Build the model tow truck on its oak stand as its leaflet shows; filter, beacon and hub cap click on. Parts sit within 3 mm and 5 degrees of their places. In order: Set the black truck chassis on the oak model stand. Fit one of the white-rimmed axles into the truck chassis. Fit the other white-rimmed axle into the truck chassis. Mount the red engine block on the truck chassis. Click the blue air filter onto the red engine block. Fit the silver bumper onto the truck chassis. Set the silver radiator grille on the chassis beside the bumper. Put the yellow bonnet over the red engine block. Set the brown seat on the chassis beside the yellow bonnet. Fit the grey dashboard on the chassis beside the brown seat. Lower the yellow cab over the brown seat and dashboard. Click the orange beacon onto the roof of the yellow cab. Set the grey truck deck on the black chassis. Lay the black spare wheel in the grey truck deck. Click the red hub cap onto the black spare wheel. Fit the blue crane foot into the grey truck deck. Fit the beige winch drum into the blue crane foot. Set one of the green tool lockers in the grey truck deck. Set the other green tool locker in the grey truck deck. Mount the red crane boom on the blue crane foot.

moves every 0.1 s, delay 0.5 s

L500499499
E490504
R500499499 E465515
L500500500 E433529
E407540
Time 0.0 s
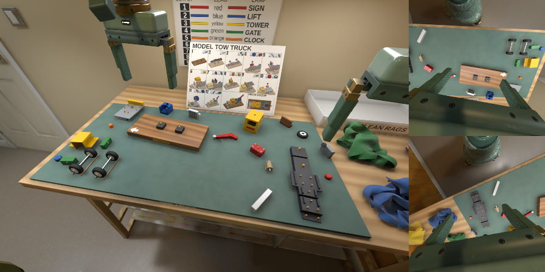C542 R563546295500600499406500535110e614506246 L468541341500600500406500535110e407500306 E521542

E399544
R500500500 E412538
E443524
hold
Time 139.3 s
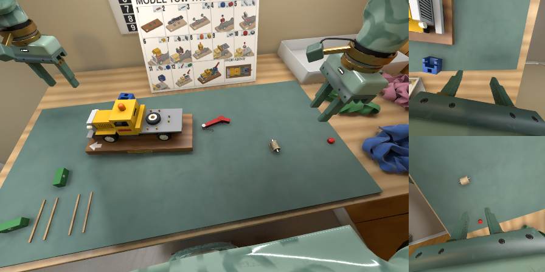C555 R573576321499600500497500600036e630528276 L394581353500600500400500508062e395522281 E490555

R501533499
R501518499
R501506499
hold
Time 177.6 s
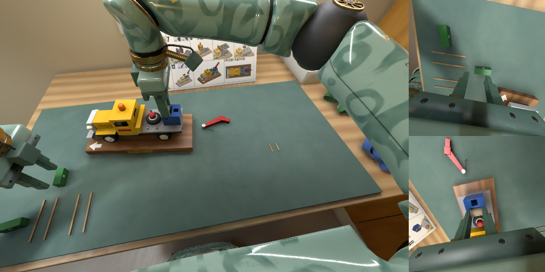C555 R474579326501600499506499400025e546530318 L408595286500600499490501599035e363534230 E490555

hold
R500501501
R500501501500499501500
R501500500
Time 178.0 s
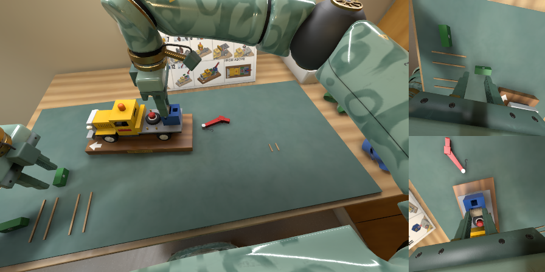C555 R474579326501600499507499400025e545530318 L408595286500600499490501599035e363534231 E490555

hold
R501501499
hold
hold
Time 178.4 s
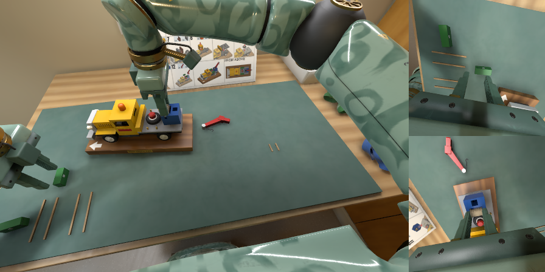C555 R474579327501600499507499400025e545530318 L408595286500600499490501599035e363534231 E490555

hold
R500501500
hold
R500502500
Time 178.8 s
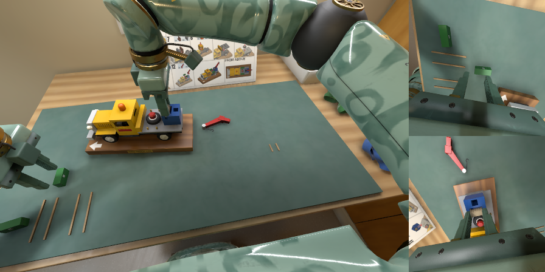C555 R474579327501600499507499400025e545530318 L408595286500600499490501599035e363534230 E490555

hold
R500501500
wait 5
R501500499
R502500499
hold
R501500499
hold
hold
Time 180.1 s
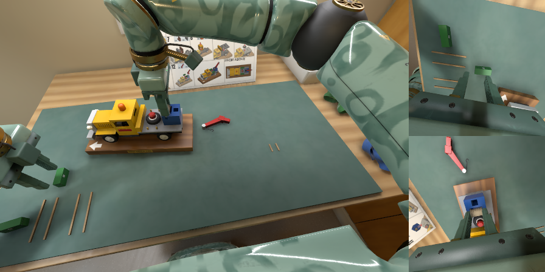C555 R474579327501600499508499400025e546530318 L408595286500600499490501599035e363534231 E490555

R500500499500500500514
R500500499500500500510
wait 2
R503493500500500499500
R508481501501499498500
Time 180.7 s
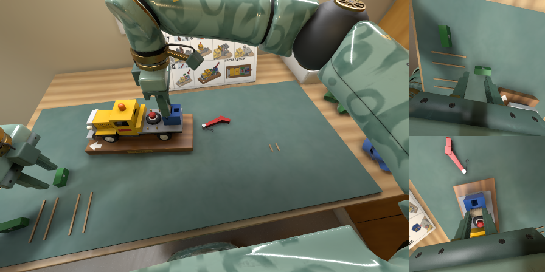C555 R475579326500600499508499400025e546530318 L408595286500600499490501599035e363534230 E490555

R524478503501498496500
R547485505502497493500
R563493508503496490500
R568497509503495489500
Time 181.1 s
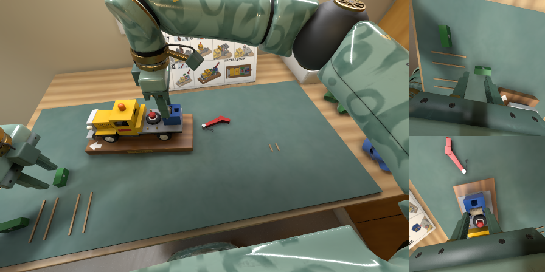C555 R475579326500600499507499400035e546530318 L408595286500600499490501599035e363534230 E490555

R568498509502495488500
R568498509502496487500
R569499509502495487500
R569499508502495488500
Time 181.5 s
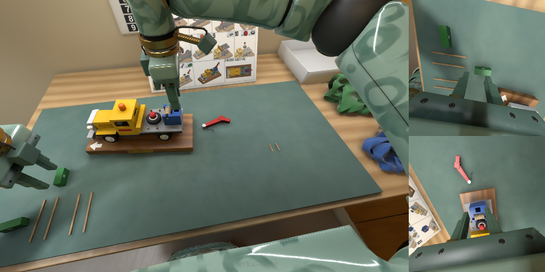C555 R485573328506600501510501401035e554524318 L408595286500600499490501599035e364534231 E490555

R569499508502496488500
R568500508502496487500
R566503508501496487500
R561507508501496488500
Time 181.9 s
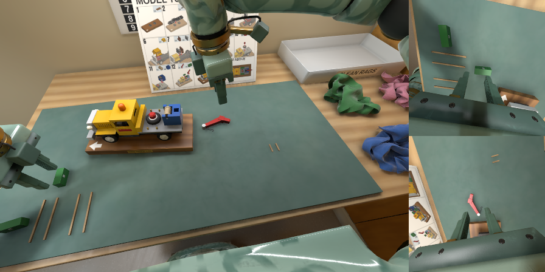C555 R514572332522597507518503402035e573517316 L408595286500600499490501599035e363534230 E490555

R546513506501497491500
R525519503
R510517501
R503508501
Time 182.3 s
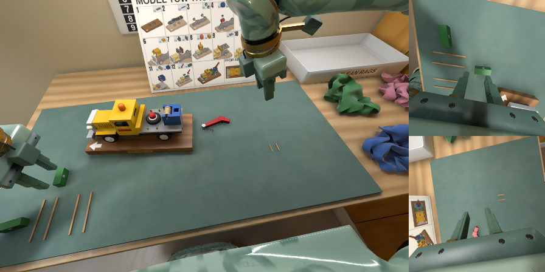C555 R542572336538592512525502403035e590512309 L408595286500600499490501599035e363534230 E490555

R500502499501500499500
R500500499
hold
B500500505
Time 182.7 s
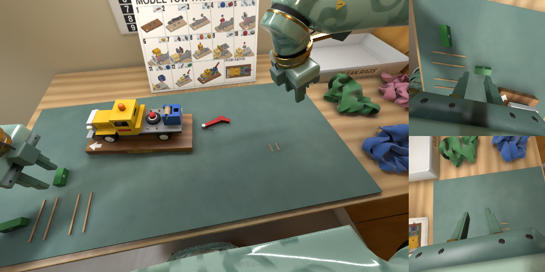C555 R561578338547587514529500404035e600513304 L408595286500600499490501599035e363534230 E490555

B500500519
B499500536
B499500551
B499500558
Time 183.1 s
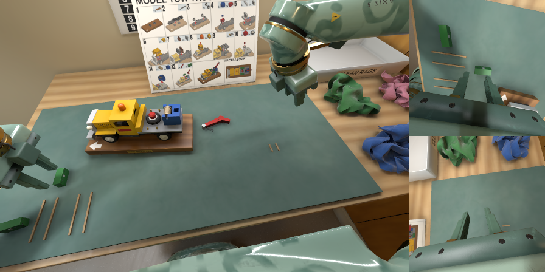C555 R562580338548586515529500404035e600514305 L408595286500600499490501599035e363534230 E490555

B499500556
B499501546
B499501529
hold
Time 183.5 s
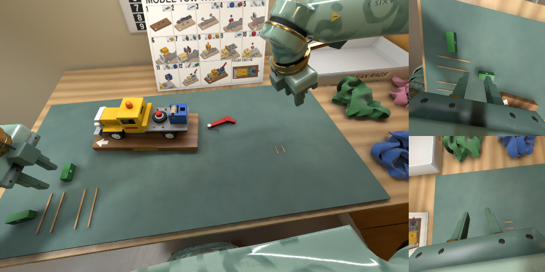C555 R562580338548586515529500404035e600514304 L408595286499600499490501599035e363534230 E490555

hold
hold
hold
hold
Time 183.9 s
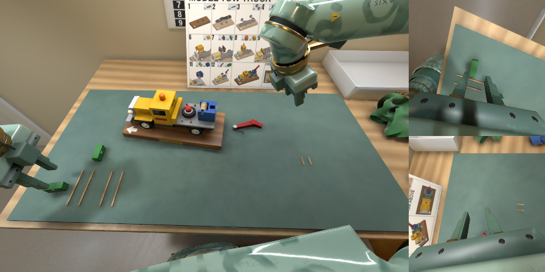C555 R562580338548586515529500404035e600514304 L408595286500600499490501599035e363534230 E490555

hold
hold
L503510501
L505520502
